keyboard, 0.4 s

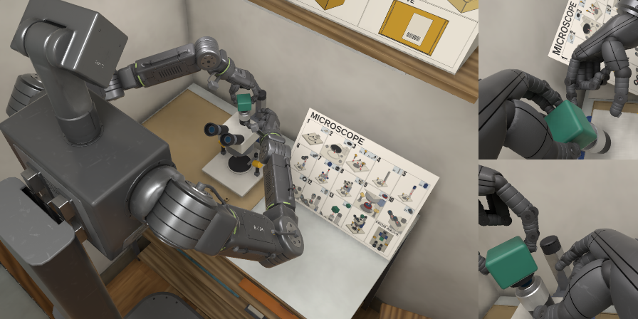R 40 1015 971, -63 44 64, 67 -12 73, 30, tips 13 10 104, 13 69 105, 5 36 62, -9 34 55, -18 33 50. L 11 969 1000, 1 100 3, -99 1 -10, 37, tips 12 -14 104, 20 -64 105, 5 -64 105, -9 -35 47, -18 -35 43. Base. Camera 1278, 0 78 62, 100 0 0

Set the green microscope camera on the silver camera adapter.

R> x1 L> d1 f9 x15
